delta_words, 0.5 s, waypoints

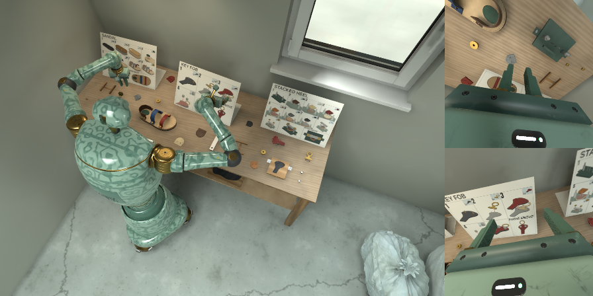R -34 1261 1020, 31 58 75, 92 -1 -38, 99. L -626 1390 1223, -1 100 -1, -100 -1 5, 24. Base. Camera 1589, -1 88 48, 100 1 0

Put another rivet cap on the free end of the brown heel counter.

R right 0 tipaway 0 L left 127 up 4 away 20 ccw 34 tipleft 1 B500500500
